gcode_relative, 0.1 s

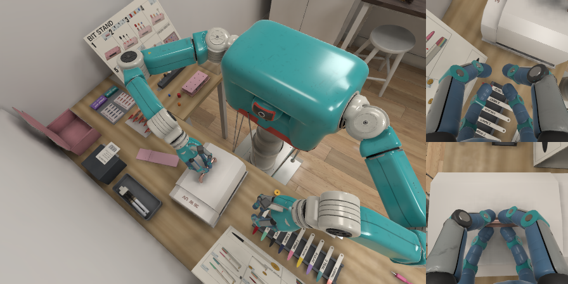R 413 -36 145, -5 64 -76, 77 -46 -44, 13, tips 0 -12 123, 11 0 122, 0 15 122, -15 0 122. L 433 189 219, 30 -53 -79, -34 -83 44, 22, tips 0 18 123, 18 0 123, 0 -18 123, -18 0 123. Base. Camera 545 188 828, -29 -35 -89, -65 75 -9

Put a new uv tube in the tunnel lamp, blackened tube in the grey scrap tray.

T1 G91 G1 X-0.2 Y0.5 Z-1.1 A-0.5 B0.0 C-0.3 S0.0
